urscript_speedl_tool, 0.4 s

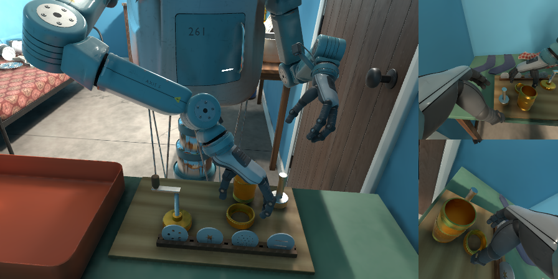R 89 427 465, 0 100 0, 89 0 -45, 81, tips 15 -1 125, 21 95 126, 4 95 125. L 233 313 608, -53 82 -20, -35 0 94, 74, tips 15 -2 125, 21 -91 126, 4 -92 125. Base. Camera 490, 2 51 86, 100 -3 0

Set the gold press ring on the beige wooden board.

speedl(in_tool([0.000, -0.005, 0.002, -0.01, -0.01, 0.00]), a=5) # right
rq_move(38) # right
set_thumb([0.000, 0.000, 0.000]) # right
set_index([0.000, 0.000, 0.000]) # right
set_middle([0.000, 0.000, 0.000]) # right
speedl(in_tool([0.000, 0.000, 0.000, 0.00, 0.00, 0.00]), a=5) # left
rq_move(58) # left
set_thumb([0.000, 0.000, 0.000]) # left
set_index([0.000, 0.000, 0.000]) # left
set_middle([0.000, 0.000, 0.000]) # left
set_base([0.000, 0.000, 0.000])
